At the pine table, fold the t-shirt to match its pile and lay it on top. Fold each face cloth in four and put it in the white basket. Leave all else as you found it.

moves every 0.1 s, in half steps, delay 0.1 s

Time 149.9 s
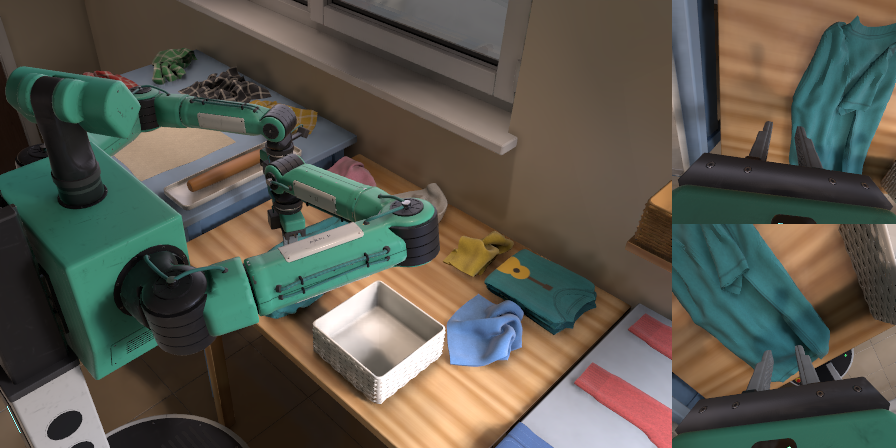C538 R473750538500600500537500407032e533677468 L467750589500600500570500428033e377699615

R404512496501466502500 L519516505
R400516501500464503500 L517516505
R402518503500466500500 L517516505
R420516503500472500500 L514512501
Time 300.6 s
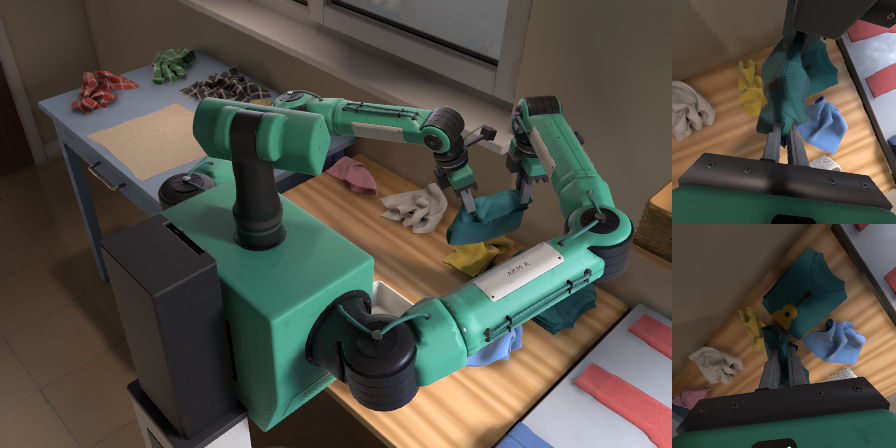C538 R606715546503600505521504402011e605667450 L576718539538592506521498402010e477685583

R515504521504478499500 L521504501500478497500
R516504523504480499500 L524504501500478497500
R515506521503480497500 L523506502500480497500
R515508521503478497500 L523508502500480497500
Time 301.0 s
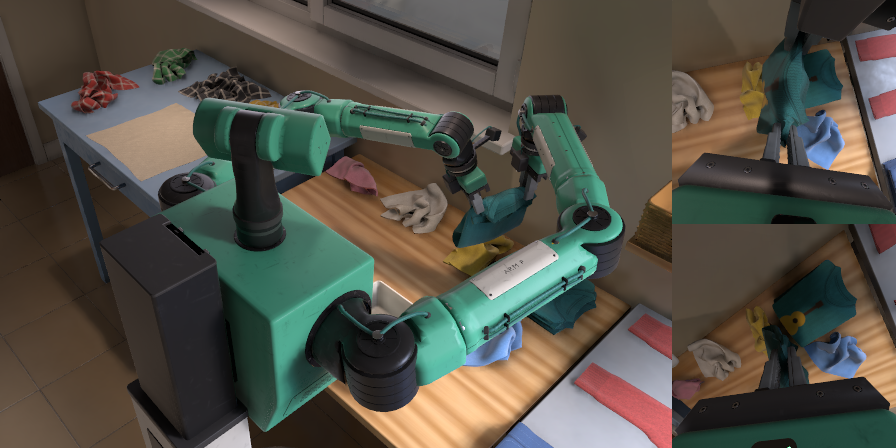C538 R609716551503600508535506407011e604669454 L581719540538592512536497407010e481684580

R515508521503478497500 L525508503500478497500
R515508521504478499500 L527508501500478497500
R515508521504480499500 L527508501500478497500
R515510521503480497500 L525508503500478497500
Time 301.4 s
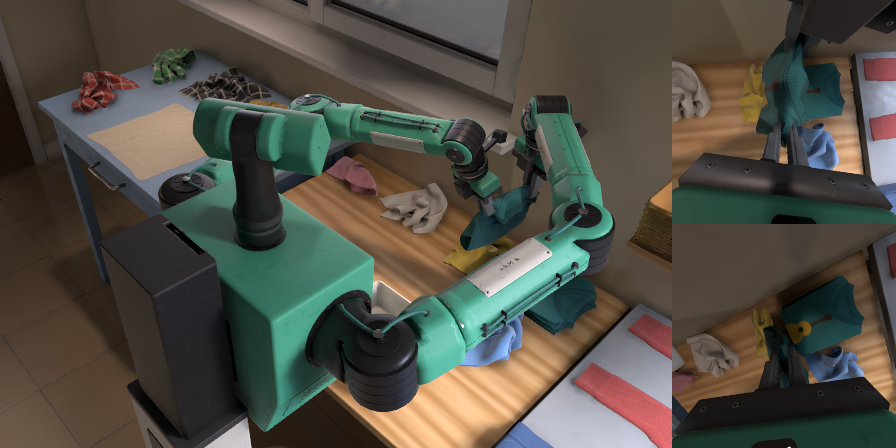C538 R613718556502599510549507413011e602671458 L586722541537591517549496413010e487685577

R515510521503480497500 L525508503500480497500
R511508517502482499500 L521506504500484497500
R507504512502486499500 L517504502500486497500
R502500506
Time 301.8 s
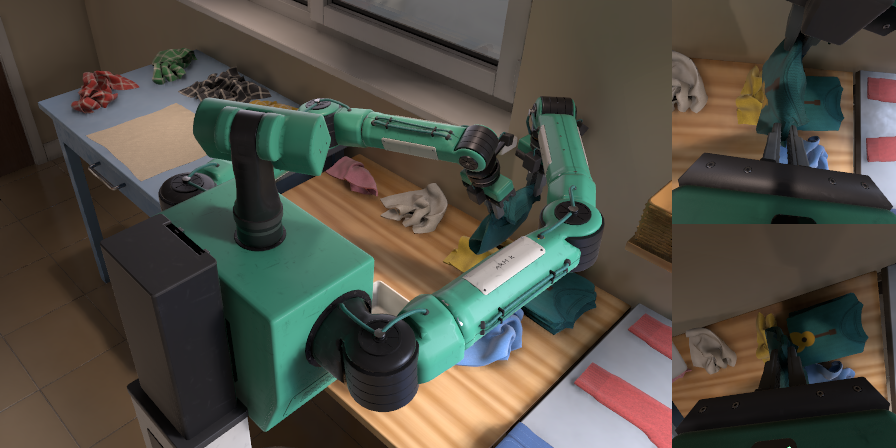C538 R616720560501599512561508421011e599673462 L592724542536591522561495421010e492686574

hold
L499498498
hold
hold
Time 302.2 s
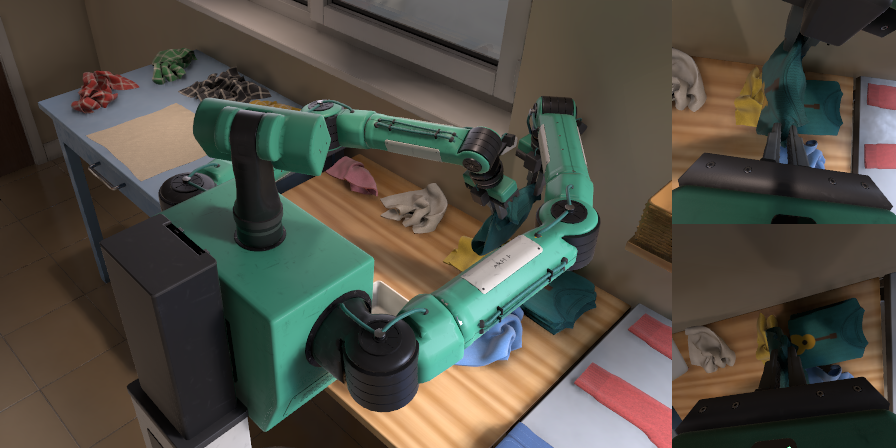C538 R617721561502599512563508423011e598674463 L593724542536590523563495423010e493686573

hold
hold
hold
R497496497
hold
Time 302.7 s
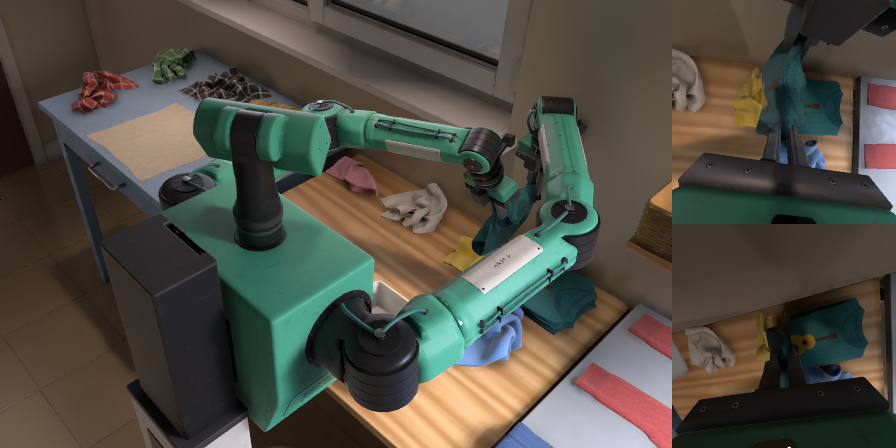C538 R617721561502599512563508423011e598674463 L593724542536590523563495423010e493686573

hold
hold
hold
hold
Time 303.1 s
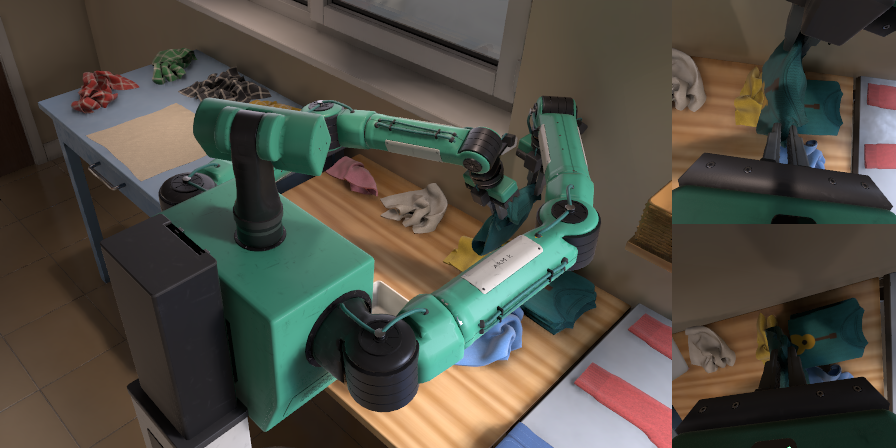C538 R617721561502599512563508423011e598674463 L593724542536590523563495423010e493686573

R501506494 L501504494
R506514488 L505512491
R512522483501498502500 L510520487
R515526480 L513526484500498500500
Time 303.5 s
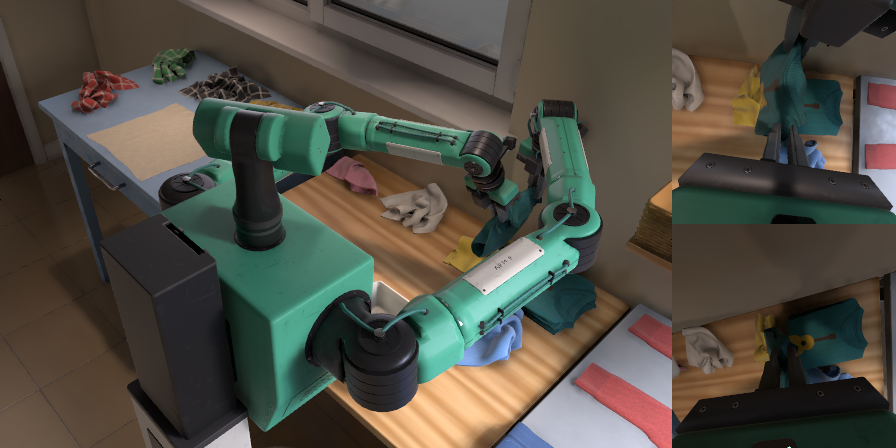C538 R618723560502599512563508423011e599674462 L594726541536590523563495423010e493687573

R513530481 L512528483
R510530484 L509528485
R507528487 L505526491
R504524489 L504524492500498500500e509508492
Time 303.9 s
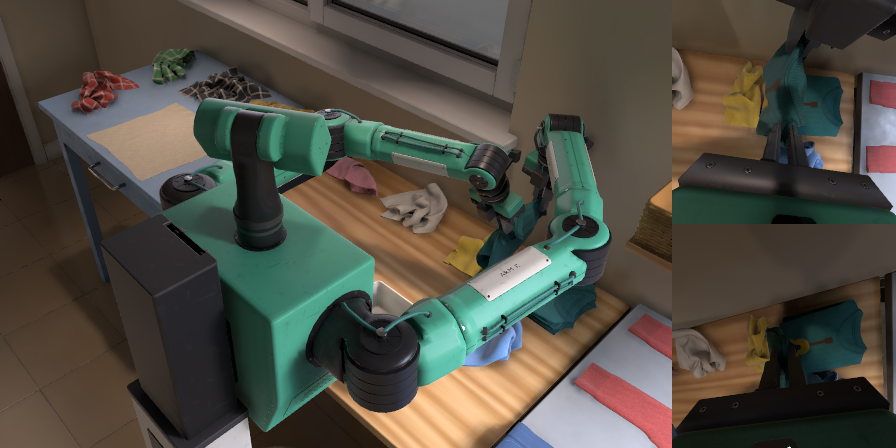C538 R621729556501599513563509423011e602678458 L597732538536590523563495423010e496690570

R502522493e500512503 L502522493
R502522496500498500500 L502520496
R500518497 L500520497
R499522496 L499524496
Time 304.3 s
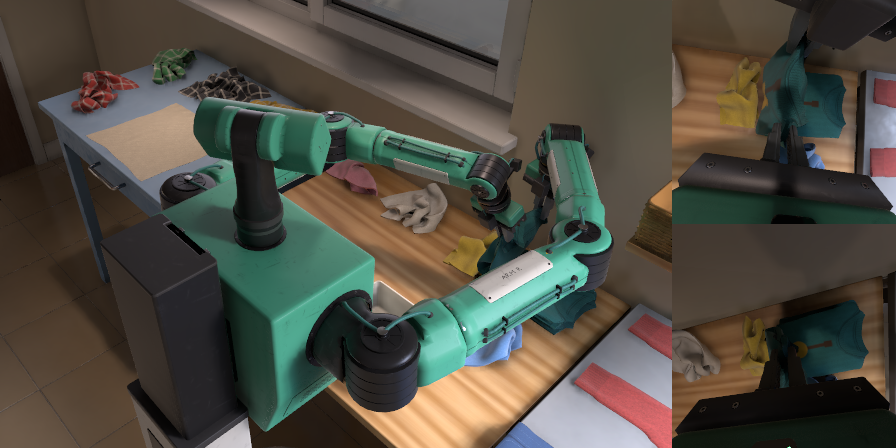C538 R622734556501599512564509423011e603680457 L598738537535591524564495423010e497691569

R502520493 L503520495
R504520492 L505518493
R508520488 L508518491499500498500
R511520486 L510520487
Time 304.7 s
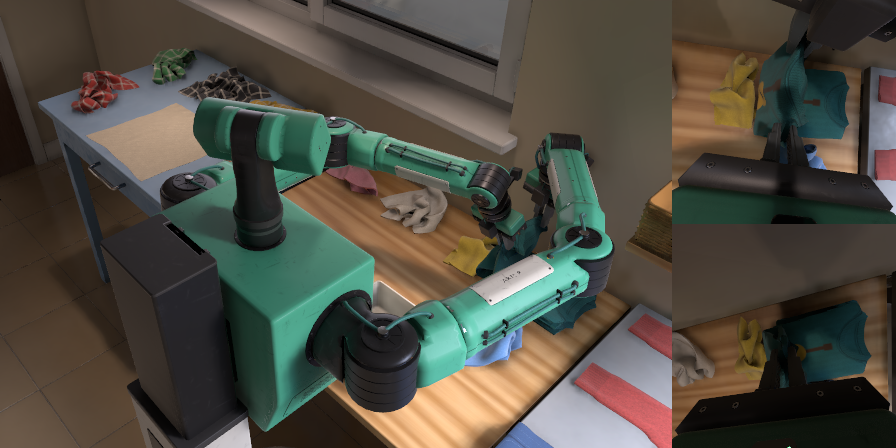C538 R623739554501599512564509423011e604682456 L599742536535591523564495423010e498694568

R515520483501500502500 L515520483
R516518479 L518518481499498498500
R515514480503498500500 L516514482
R510510487 L511510486
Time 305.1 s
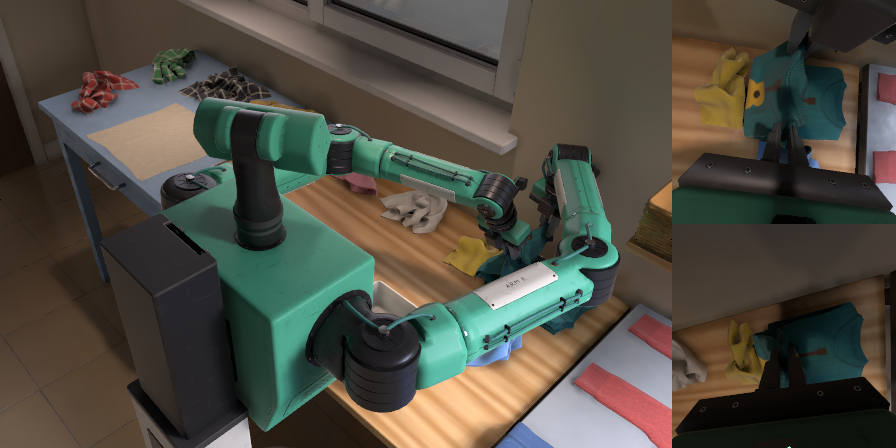C538 R627744551500599513563510423011e606685453 L603747532536591522564494423010e501697566

R505504493 L505506491
hold
R496498498500500500500
R496496498
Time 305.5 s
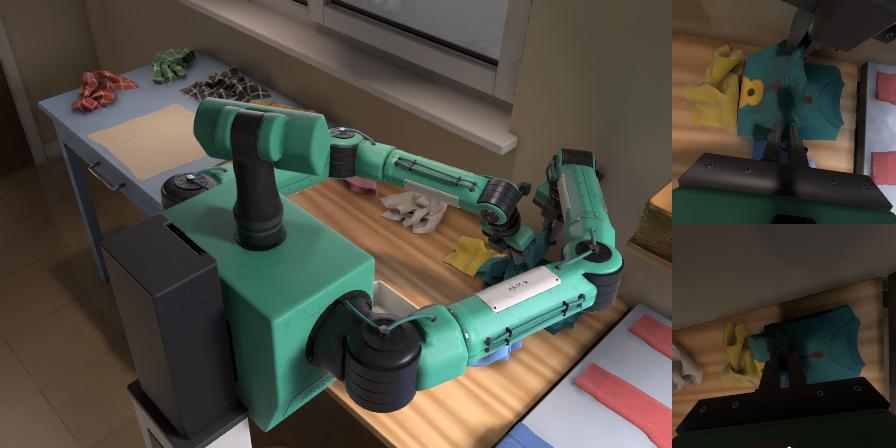C538 R628745550500599514564511424011e607686451 L604748531536590522564493423010e503698564

hold
hold
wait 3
R500500497 L500500497
R505502493 L505502493
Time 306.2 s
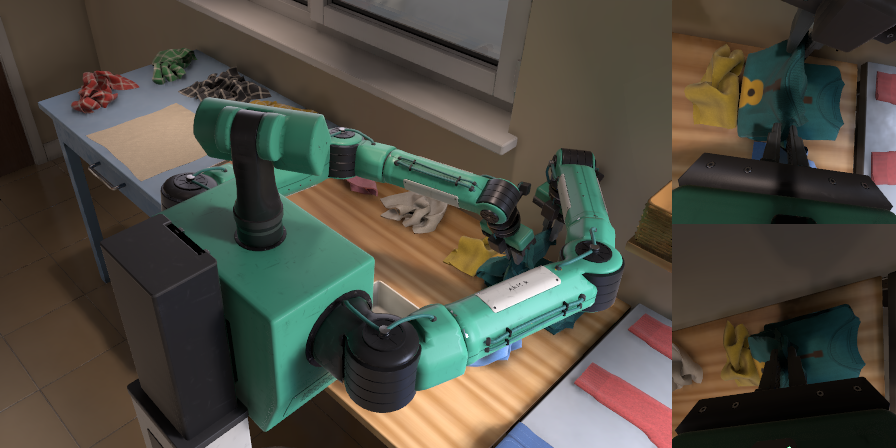C538 R628745549500599514564511424011e607686451 L604748531536590522564493423010e502698564

R511506486 L510508487499500498500
R513510481501500502500 L515510483
R513512481 L516512482
R515512483 L515512483
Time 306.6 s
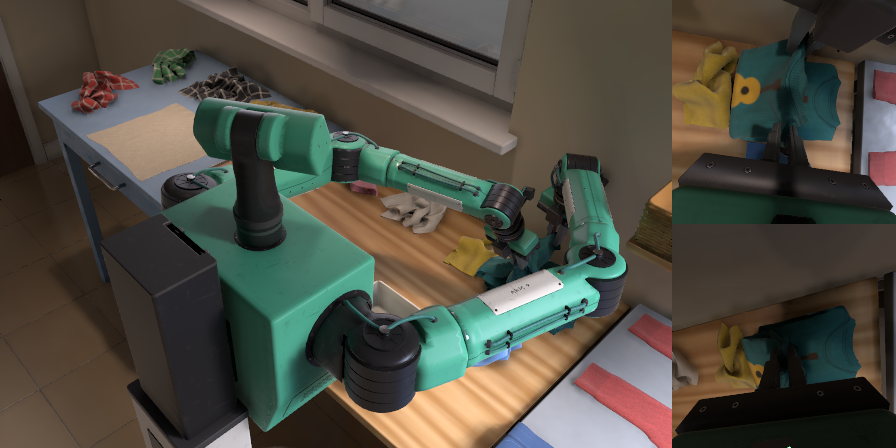C538 R631747547499599514563511423011e608687449 L607750528537590522564493423010e504699562

R513512484 L513512484499500498500
R513512484503498500500 L510512484
R511512486 L511512486
R511514486 L511512486
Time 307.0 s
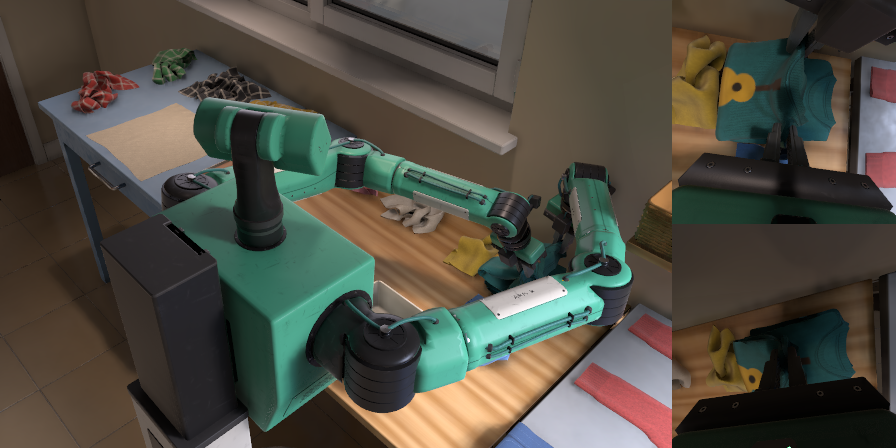C538 R634750544499599515563512424011e609688446 L610753525537590521563492423010e507701558

R510514487 L511512486
R511514486 L510514487
R511514486 L511514486
R510516487 L510514487
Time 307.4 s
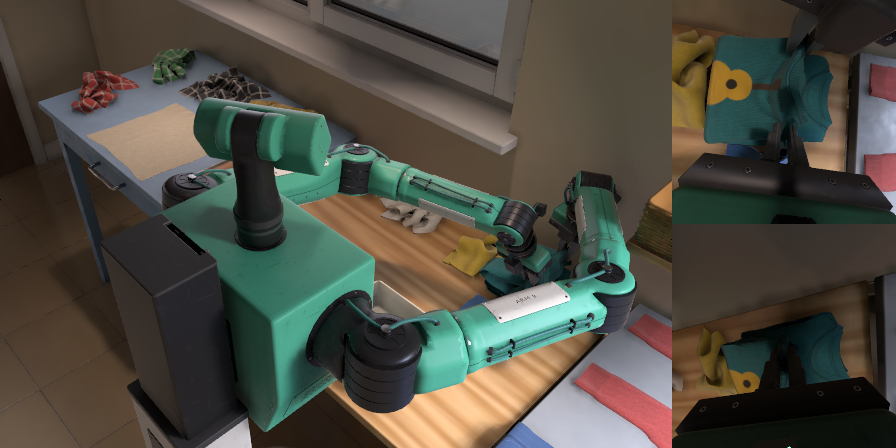C538 R637754541499599515564513424011e610690444 L613757522537590521563492423010e510703555

R508516488 L510514490499498498500
R510518487 L507514489
R510518487 L508514491e510502487
R510520487 L509514492
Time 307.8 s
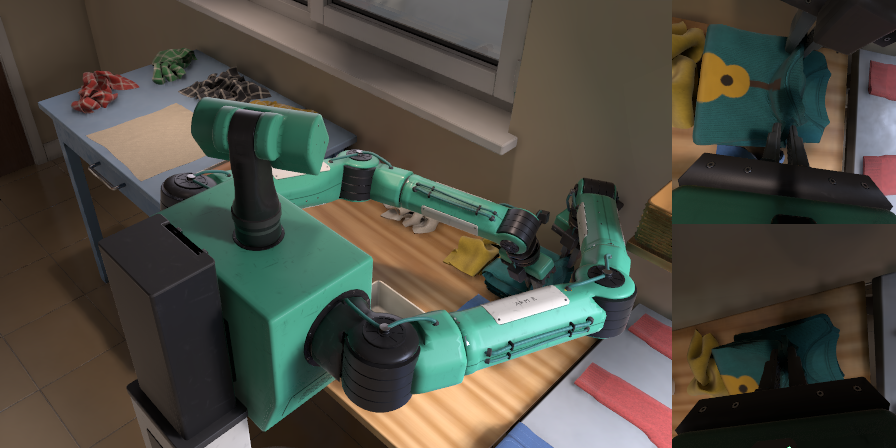C538 R638757539499599515564512424011e611692442 L614760520538590521564491424010e512705551

R513520487 L511514491
R516520487 L510516490
R516520487 L510514490
R514520486 L511516491
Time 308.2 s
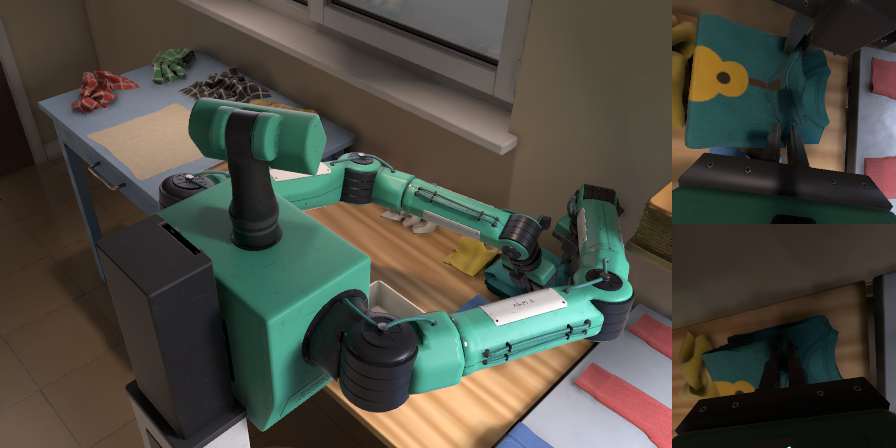C538 R639760538499599515564512424011e611694442 L616763519538590521564491424010e513706549

R514520486 L509516492
R513518487 L507514492
R511514488 L507512492
R511512491 L505512493
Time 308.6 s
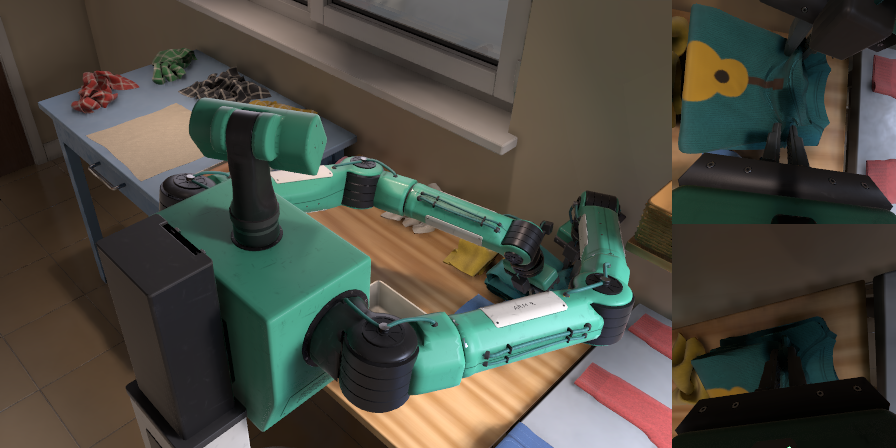C538 R640763537499599515564512424011e611696441 L617765518538590521564491424010e514707547

hold
R509510492
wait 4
R508504494497502497500 L503504495500500503500
R506500495493502495500 L503500495503500503500
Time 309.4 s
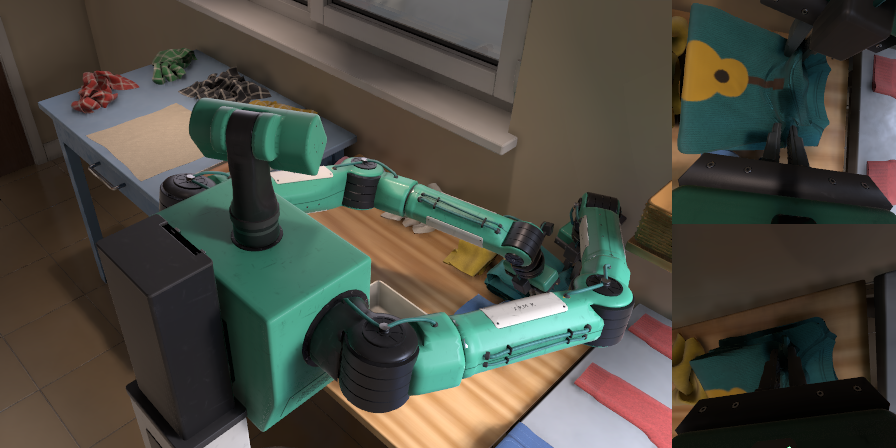C538 R641764536499599516564513424011e611696441 L617765518538590522564492424010e514707547

R506494498492500493500 L502496496503500503500
R504490499 L500494500503500503500
R504490502496500495500
hold
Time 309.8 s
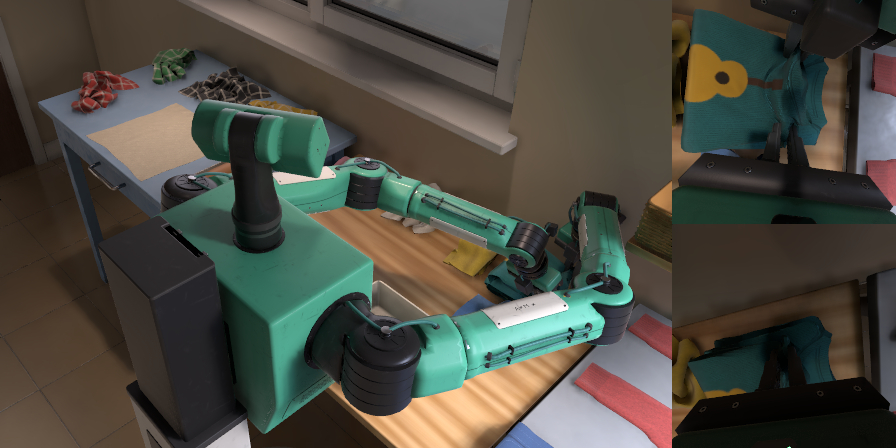C538 R641763535501599512564509423011e611695442 L618764517536590523564495423010e516706546

hold
hold
hold
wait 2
L498500504
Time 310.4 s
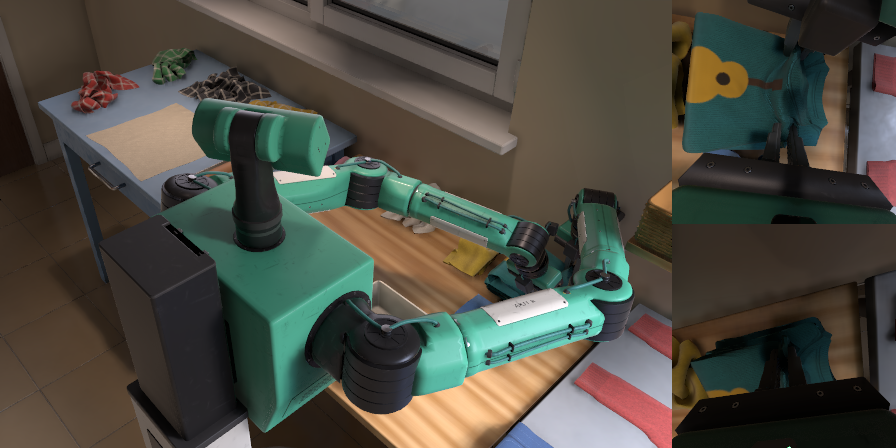C538 R641763536502599511564507423011e610695443 L618764517536590524564495423010e515706546

hold
hold
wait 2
R508500491499500498540 L507500492500500500540
R518500481499500498540 L516500482500500500540
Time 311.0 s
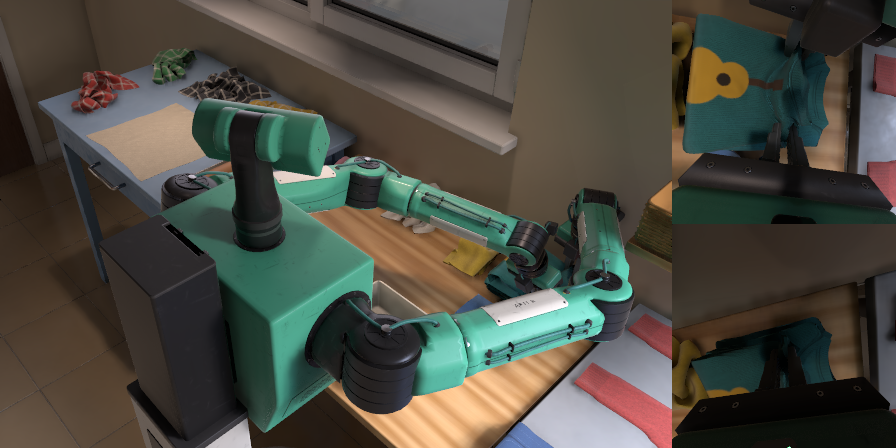C538 R641763536502599511564507423011e610695443 L618764517536590523564495423010e515706546

R525498474502500499539 L521500475500500500540
R530496470 L521500475500500500524
R529496472 L515500480
hold
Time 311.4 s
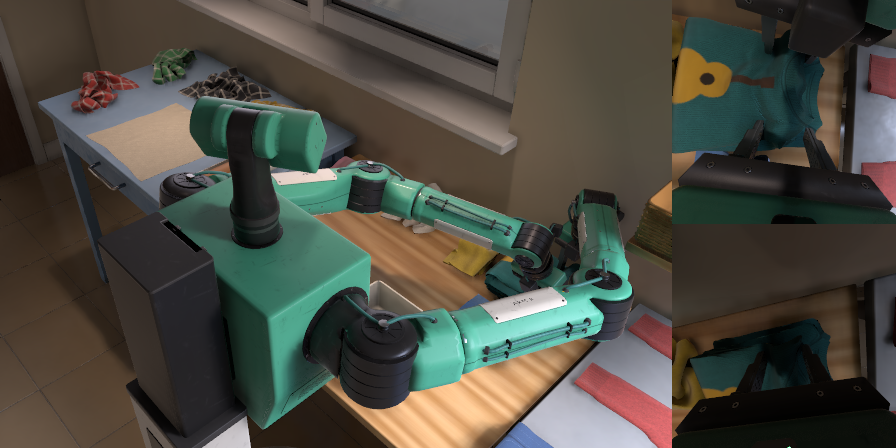C538 R642763536502599511566507425051e611695441 L620764516536591523564494423058e518706541

hold
hold
R528494474 L505500491
hold
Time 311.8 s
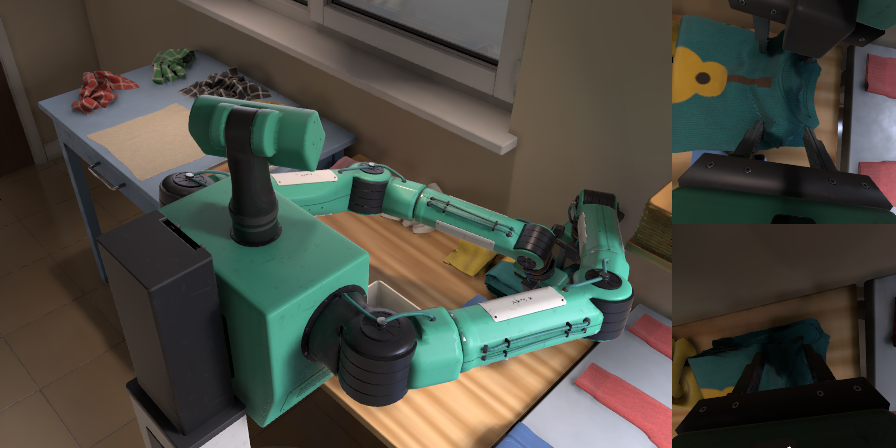C538 R642763535502599510566507425058e612695440 L621764515536591523564494423058e519706539

hold
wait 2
R525492480 L502500493
R518490488 L499498498
R509486495 L494494502
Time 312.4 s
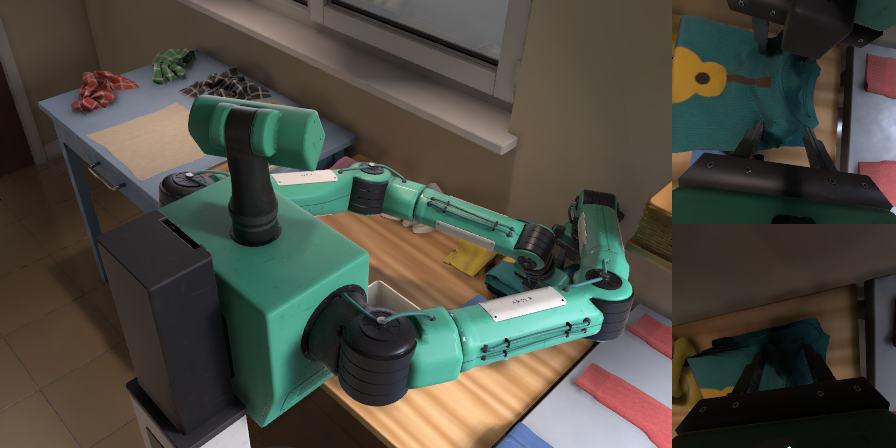C538 R642763535502599511566507425058e612695440 L621764514536591523564494423058e519706539

R504482502 L491490508
R499476506 L489486509e488492523
R498470510502504499500 L489482509e492486519
R497460513 L489476509
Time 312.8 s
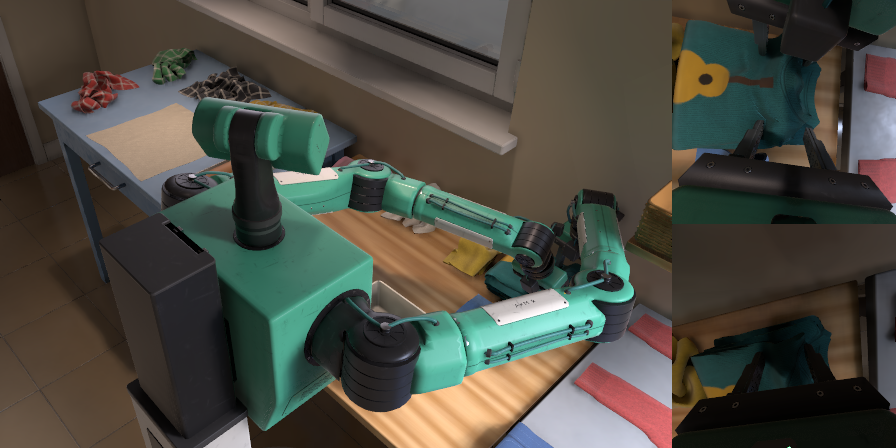C538 R641763535501599510564507424058e611694441 L620763515536591523564495423058e517705543

R497454515 L488474510
R497504497498500501500 L501508494 B500500500
hold
hold
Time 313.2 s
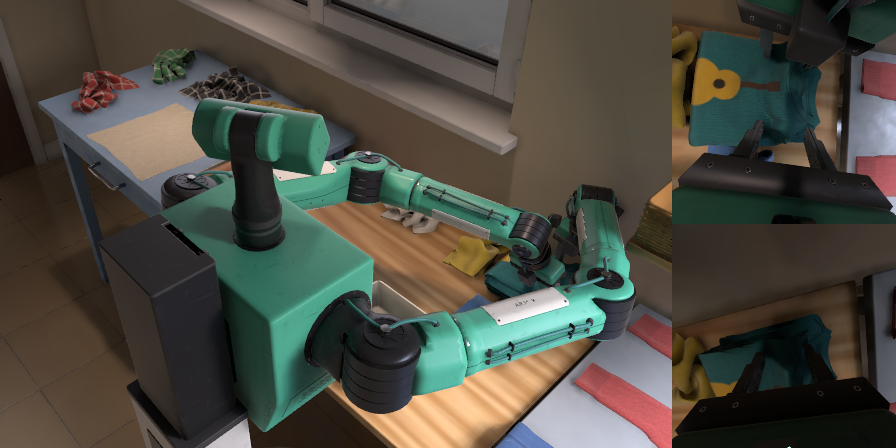C538 R640760536502599510564507423058e611693442 L619759516536590523563494423058e517703545

hold
hold
R497498500497500497500 L498496501499500498500
R497496500496500495500 L497494500497500497500
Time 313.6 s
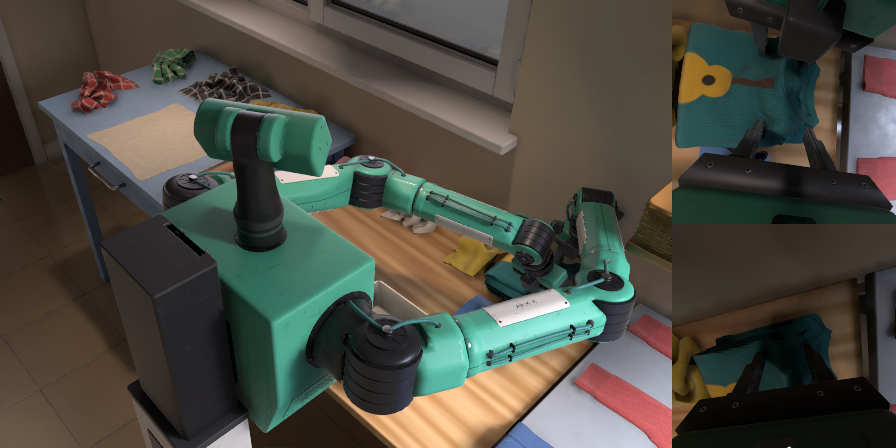C538 R640762535501599510564507423058e611694442 L620761515536591523563495423058e517704544

R496494501492500493500 L496492501495500494500
R496494501490500490500 L496490501492500493500
R493492503487500490500 L494488502492500493500
R493492503487500490500 L494488502493500495500
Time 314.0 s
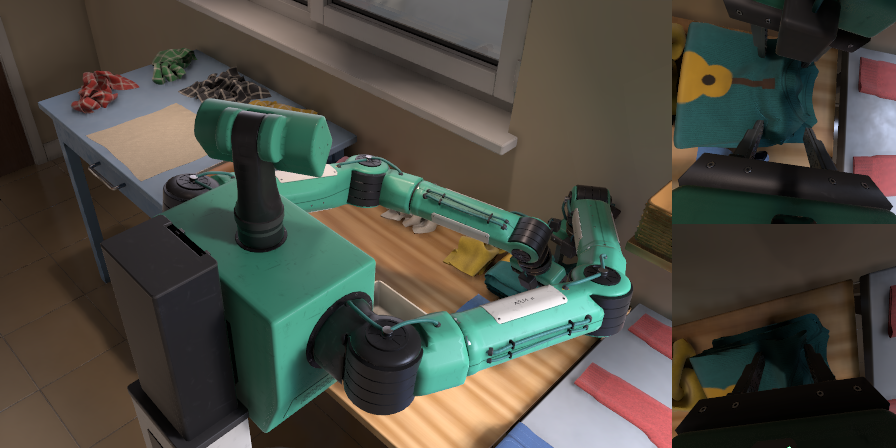C538 R640762536506600505564500423058e610693445 L620761515538590520563490423058e515705546

R493490503490500490500 L494486502495500494500
R493490503491500492500 L494486502495498494500
R494486505493500495500 L491484502
R492486506496500495500 L490482503497500497500
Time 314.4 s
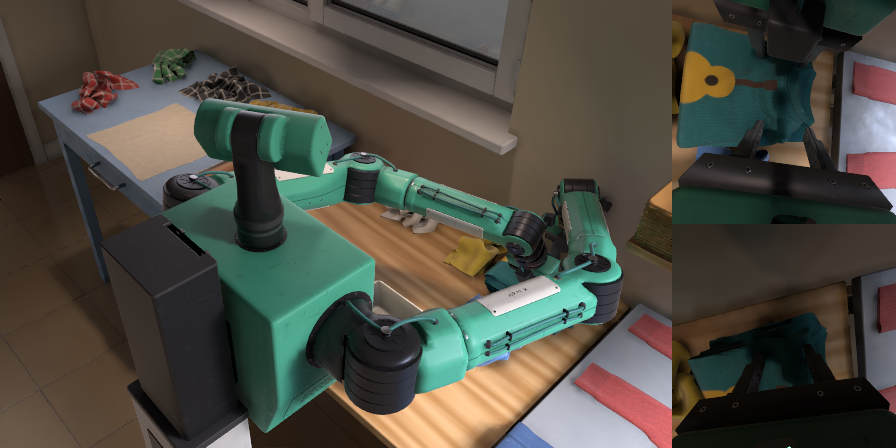C538 R639761537512599497564490423058e607691450 L619758516542589516563484424058e513705550

R489482506496500495500 L488480507
R487480506496500495500 L485480510499500496500
R486476509496500498500 L482478509499500496500
R486474509496500498500 L481476508499500496500
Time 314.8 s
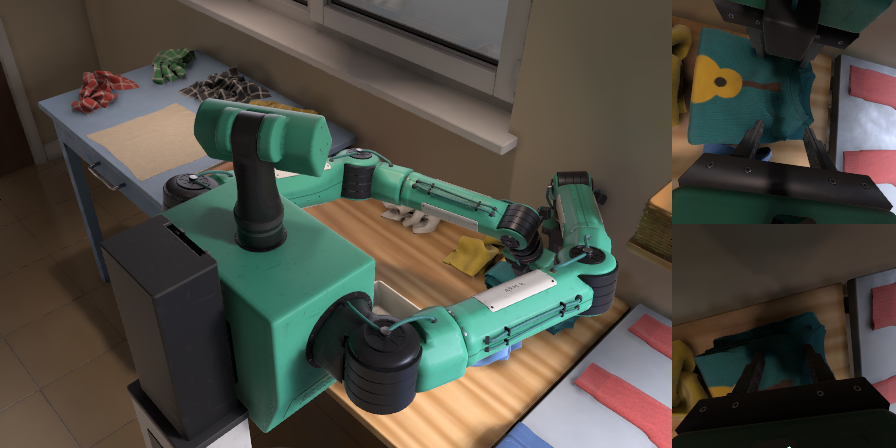C538 R638757538515599494563486424058e606689452 L617755517544588515563482424058e511705553

R486472511496500495500 L479474509
R485472510496500495500 L479474509500500497500e484490521
R486476509 L482478509e490486516
R489482506499500498500 L487484506499500498500
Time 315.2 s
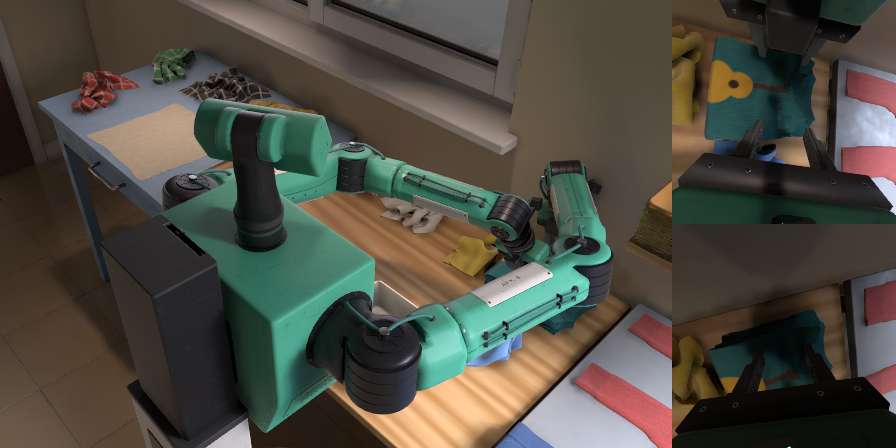C538 R635752540517598491563482424058e604686455 L613750519546587515562480424058e507703558

R493488503 L493490503
L496494501
hold
hold
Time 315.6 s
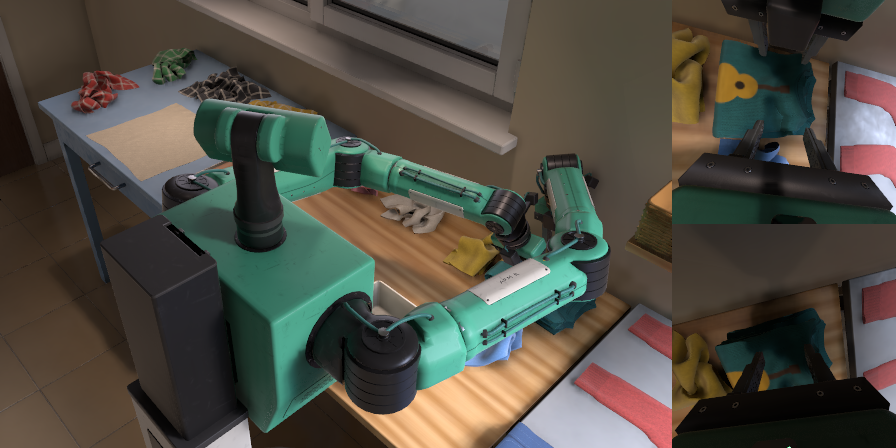C538 R634750541518598490563481424058e603685456 L612748520547587515562479425058e506702560

hold
hold
hold
L496496498
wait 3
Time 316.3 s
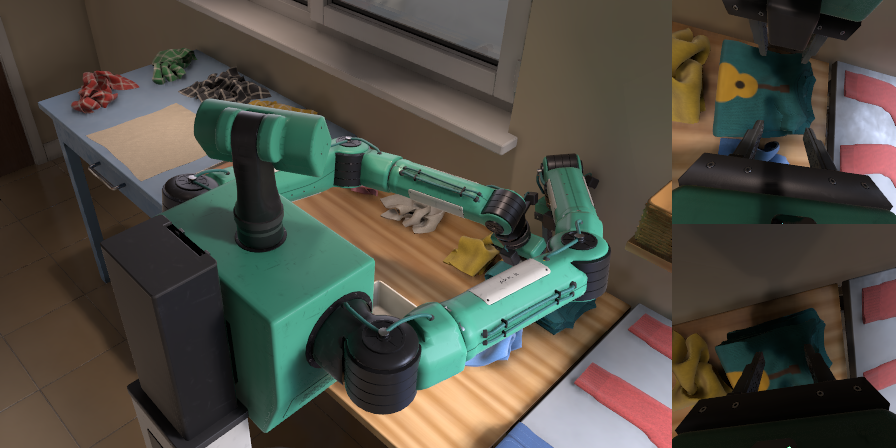C538 R634750541518598490563481424058e603685456 L611748520547587515562479425058e506702560

R505498493500500500490 L503502497500498500488
R511500488500498500500 L511506494501498502500
R520502481 L518510491501498504500
R524506478503496500500 L521512488501498504500
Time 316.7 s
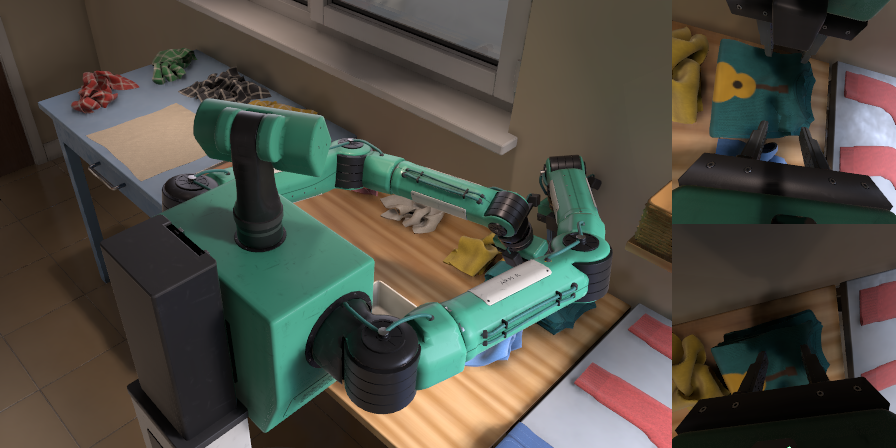C538 R636751540518598490563481425048e604685455 L613749519546588515563480425046e507702558

R526506479 L520516489503498503500
R523508481503496500500 L518516491504498505500
R517508486503496500500 L515516493502496506500
R513510487503496500500 L511516494
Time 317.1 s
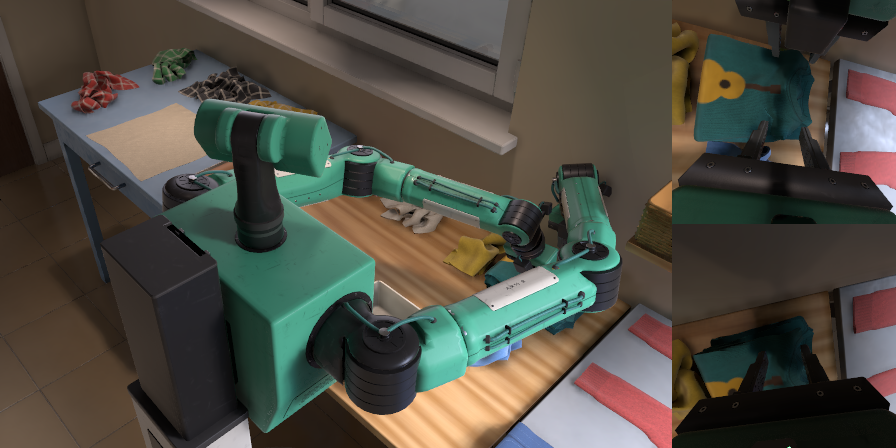C538 R641753536517598493565483426048e607686451 L618753517542589518565484426046e512703552

R508510491 L506518498501498502500
R505512496 L503518497501500502500
R502512499 L502518499501500502500
R500514497 L500518500
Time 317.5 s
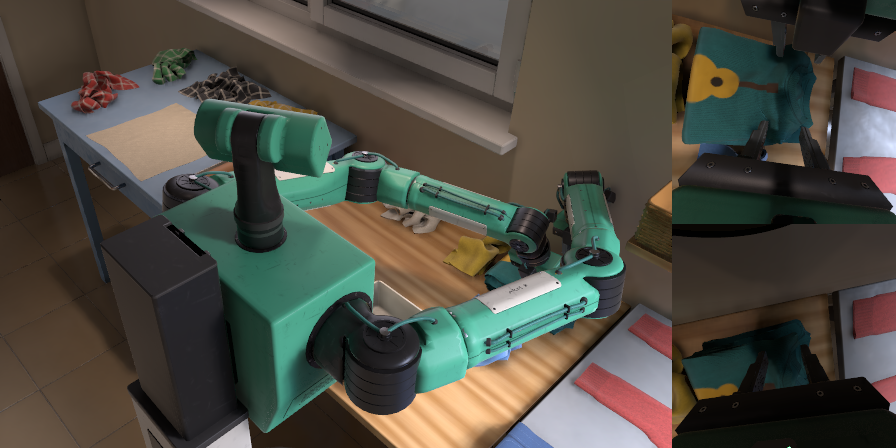C538 R644755534517598494566484427048e608688449 L620757516540590519566486426046e514704548

R499516498 L501518502
R499518498 L500518500
R497520500 L500518500
R499520498 L497518500
